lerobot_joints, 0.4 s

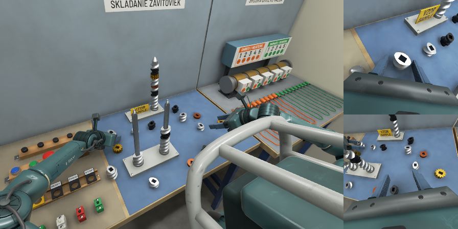R joints 140 88 -123 131 -97 55 25, 449 -292 145, 71 29 -64, 38 -93 0, 62. L joints 102 30 -120 75 -70 22 -4, 675 100 18, 57 -49 -66, -65 -76 0, 62. Torso joints 208. Base. Camera 61 175 651, 65 -41 -64, -48 -87 7
{"right_j1.pos": 139.5, "right_j2.pos": 88.4, "right_j3.pos": -122.7, "right_j4.pos": 130.6, "right_j5.pos": -97.2, "right_j6.pos": 55.3, "right_j7.pos": 25.0, "right_grip.pos": 56, "left_j1.pos": 102.0, "left_j2.pos": 29.8, "left_j3.pos": -119.5, "left_j4.pos": 74.6, "left_j5.pos": -69.5, "left_j6.pos": 22.0, "left_j7.pos": -4.2, "left_grip.pos": 56, "t1.pos": 208.0, "forward.pos": 0.0, "left.pos": 0.0, "turn_left.pos": 0.0}

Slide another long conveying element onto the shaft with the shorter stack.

{"right_j1.pos": 139.5, "right_j2.pos": 88.4, "right_j3.pos": -122.7, "right_j4.pos": 130.6, "right_j5.pos": -97.2, "right_j6.pos": 55.3, "right_j7.pos": 25.0, "right_grip.pos": 56, "left_j1.pos": 101.8, "left_j2.pos": 29.9, "left_j3.pos": -119.5, "left_j4.pos": 74.6, "left_j5.pos": -69.6, "left_j6.pos": 21.7, "left_j7.pos": -4.3, "left_grip.pos": 17, "t1.pos": 208.0, "forward.pos": 0.0, "left.pos": 0.0, "turn_left.pos": 0.0}
